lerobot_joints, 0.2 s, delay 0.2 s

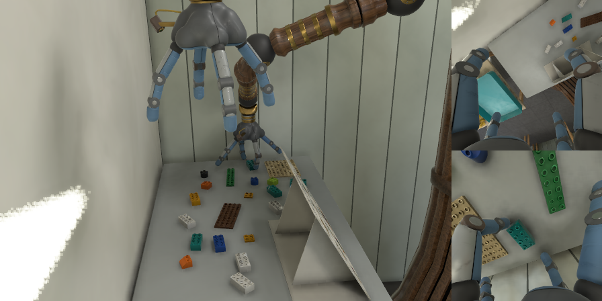R joints 20 73 122 79 104 57 156, 396 -753 25, 0 0 -100, 9 -100 0, 101, tips 0 -60 179, 146 0 157, 0 61 179, -146 0 158. L joints 32 98 -83 82 97 -98 141, 773 151 551, 0 0 -100, 0 -100 0, 195, tips 0 110 179, 110 0 179, 0 -110 179, -110 0 179. Torso joints 484. Camera 964 912 769, -25 -90 -37, -96 28 -5
{"right_j1.pos": 20.3, "right_j2.pos": 72.7, "right_j3.pos": 122.1, "right_j4.pos": 79.4, "right_j5.pos": 104.1, "right_j6.pos": 56.6, "right_j7.pos": 155.6, "right_grip.pos": 52, "right_thumb_x.pos": 0.0, "right_thumb_y.pos": -60.4, "right_thumb_z.pos": 178.8, "right_index_x.pos": 146.1, "right_index_y.pos": 0.0, "right_index_z.pos": 157.4, "right_middle_x.pos": 0.0, "right_middle_y.pos": 60.6, "right_middle_z.pos": 178.7, "right_ring_x.pos": -145.5, "right_ring_y.pos": 0.0, "right_ring_z.pos": 158.0, "left_j1.pos": 32.2, "left_j2.pos": 98.3, "left_j3.pos": -82.6, "left_j4.pos": 81.8, "left_j5.pos": 97.1, "left_j6.pos": -98.3, "left_j7.pos": 140.6, "left_grip.pos": 100, "left_thumb_x.pos": 0.0, "left_thumb_y.pos": 109.7, "left_thumb_z.pos": 178.8, "left_index_x.pos": 109.8, "left_index_y.pos": 0.0, "left_index_z.pos": 178.8, "left_middle_x.pos": 0.0, "left_middle_y.pos": -109.7, "left_middle_z.pos": 178.9, "left_ring_x.pos": -109.8, "left_ring_y.pos": 0.0, "left_ring_z.pos": 178.8, "t1.pos": 484.4}

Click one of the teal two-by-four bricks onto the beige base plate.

{"right_j1.pos": 20.3, "right_j2.pos": 72.6, "right_j3.pos": 122.1, "right_j4.pos": 79.3, "right_j5.pos": 104.1, "right_j6.pos": 56.6, "right_j7.pos": 155.6, "right_grip.pos": 44, "right_thumb_x.pos": 0.0, "right_thumb_y.pos": -52.0, "right_thumb_z.pos": 178.9, "right_index_x.pos": 145.6, "right_index_y.pos": 0.0, "right_index_z.pos": 157.4, "right_middle_x.pos": 0.0, "right_middle_y.pos": 52.6, "right_middle_z.pos": 178.8, "right_ring_x.pos": -146.1, "right_ring_y.pos": 0.0, "right_ring_z.pos": 157.9, "left_j1.pos": 32.2, "left_j2.pos": 98.3, "left_j3.pos": -82.6, "left_j4.pos": 81.8, "left_j5.pos": 97.1, "left_j6.pos": -98.3, "left_j7.pos": 140.6, "left_grip.pos": 100, "left_thumb_x.pos": 0.0, "left_thumb_y.pos": 109.7, "left_thumb_z.pos": 178.8, "left_index_x.pos": 109.8, "left_index_y.pos": 0.0, "left_index_z.pos": 178.8, "left_middle_x.pos": 0.0, "left_middle_y.pos": -109.7, "left_middle_z.pos": 178.9, "left_ring_x.pos": -109.8, "left_ring_y.pos": 0.0, "left_ring_z.pos": 178.8, "t1.pos": 484.4}
